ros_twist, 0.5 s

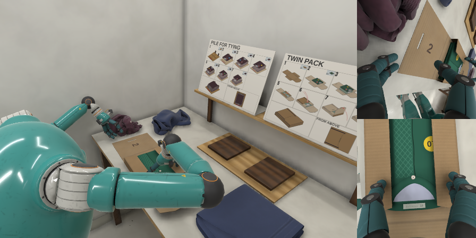R 473 -67 54, 15 45 -88, 97 -25 4, 126, tips 0 -74 146, 12 73 146, -12 73 147. L 496 352 59, 33 -54 -77, 13 -78 61, 75, tips 0 46 145, 12 -46 147, -12 -46 147. Base. Camera -79 -715 757, 63 62 -47, 70 -72 -1

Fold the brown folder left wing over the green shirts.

right_twist: {linear: {x: 0.000, y: 0.000, z: 0.000}, angular: {x: 0.00, y: 0.00, z: 0.00}}
right_gripper: {position: 0.126}
right_thumb: {thumb_x: 0.000, thumb_y: 0.000, thumb_z: 0.000}
right_index: {index_x: 0.000, index_y: 0.000, index_z: 0.000}
right_middle: {middle_x: 0.000, middle_y: 0.000, middle_z: 0.000}
left_twist: {linear: {x: -0.004, y: -0.006, z: -0.018}, angular: {x: -0.06, y: -0.02, z: -0.01}}
left_gripper: {position: 0.076}
left_thumb: {thumb_x: 0.000, thumb_y: 0.000, thumb_z: 0.000}
left_index: {index_x: 0.000, index_y: 0.000, index_z: 0.000}
left_middle: {middle_x: 0.000, middle_y: 0.000, middle_z: 0.000}
cmd_vel: {linear: {x: 0.000, y: 0.000}, angular: {z: 0.000}}
